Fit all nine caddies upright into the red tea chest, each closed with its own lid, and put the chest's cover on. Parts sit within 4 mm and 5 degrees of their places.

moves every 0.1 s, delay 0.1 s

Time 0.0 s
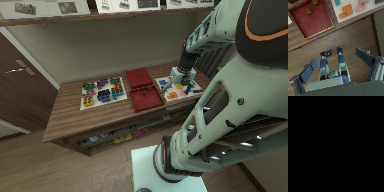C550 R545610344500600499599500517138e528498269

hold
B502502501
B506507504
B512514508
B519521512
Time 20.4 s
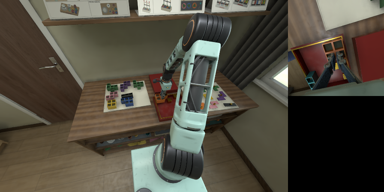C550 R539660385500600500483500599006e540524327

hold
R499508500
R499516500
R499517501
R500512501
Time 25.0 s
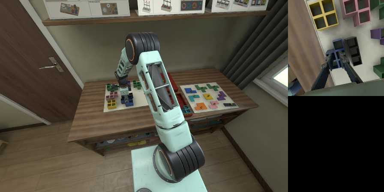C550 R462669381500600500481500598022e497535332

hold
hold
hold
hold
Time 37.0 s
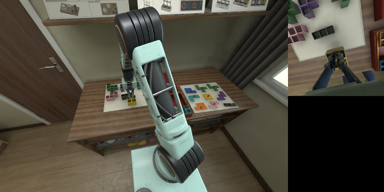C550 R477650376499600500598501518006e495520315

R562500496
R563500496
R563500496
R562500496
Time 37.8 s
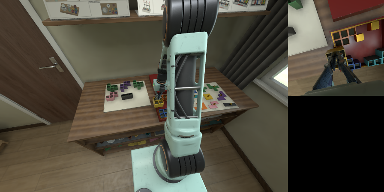C550 R530651372499600500598501517006e520513315

R516507499e503503506
R506505500e498502504
R501502500
R500500500
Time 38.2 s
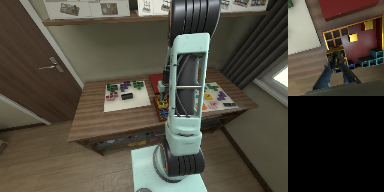C550 R536654371499600500598501517006e524515318

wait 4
R502503501
R503507502
R502508501500501500500
R501508500
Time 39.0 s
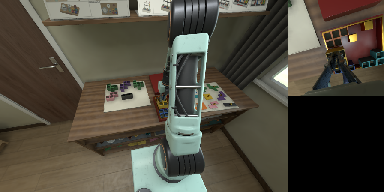C550 R537655372499600500598501517006e524516319

R500510499
R500513500
R500509500
R500503500
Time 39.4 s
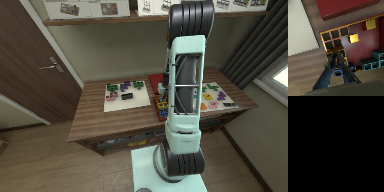C550 R537660372499600500599501516006e524518322

hold
hold
R500508500
R499515500
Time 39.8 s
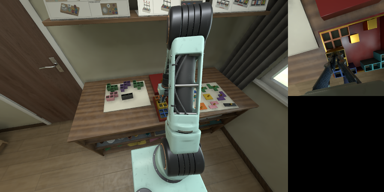C550 R537661372499600500599501516006e524518323

R499516500
R499512499
R499507500
R499504500500500500516
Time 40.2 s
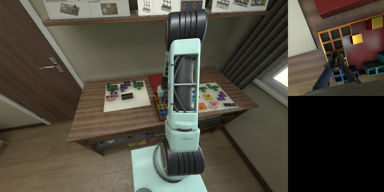C550 R537667371499600500599501517006e525522327

hold
hold
hold
hold
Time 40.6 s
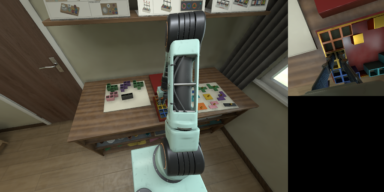C550 R536668371499600500599501517022e525522327

hold
R500489500
R497478501
R482475506500499500500
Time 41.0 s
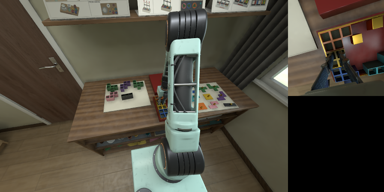C550 R536664372499600500599501516022e524521326

R465478513
R451486519500498500500
R444495521500498500500
R441500522500498500500
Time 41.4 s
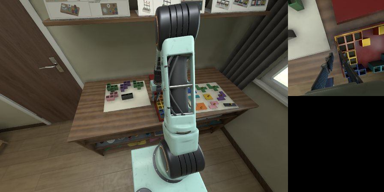C549 R520657378499600500598501519022e517518322

R441500523500498500500
R441500522500498501500
R442501522500498501500
R442500522
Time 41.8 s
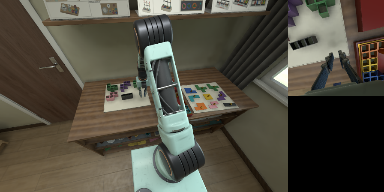C550 R494657388500600499598500521022e504524325

R442500521501498500500
R449502519
R458504516500499501500
R473506511500499501500
